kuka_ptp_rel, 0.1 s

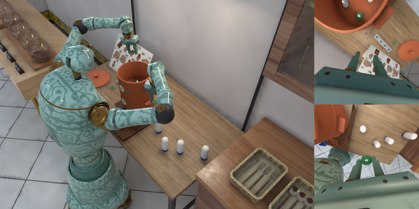R joints 131 54 -103 118 -106 119 -11, 402 -241 370, -8 -4 -100, 56 -83 -1, 31. L joints 131 33 -104 86 -100 106 -137, 546 162 422, 10 -8 -99, -42 90 -12, 39. Torso joints 275. Base. Camera -256 -1067 1429, 44 54 -72, 77 -64 -1

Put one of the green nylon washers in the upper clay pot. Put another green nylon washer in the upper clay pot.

R: PTP_REL {A1 0.95, A2 -3.82, A3 0.78, A4 -2.74, A5 0.94, A6 0.44, A7 -6.04}
R: GRIP(24.7)
L: PTP_REL {A1 -1.73, A2 3.42, A3 -0.75, A4 2.61, A5 -1.07, A6 -2.47, A7 -0.39}
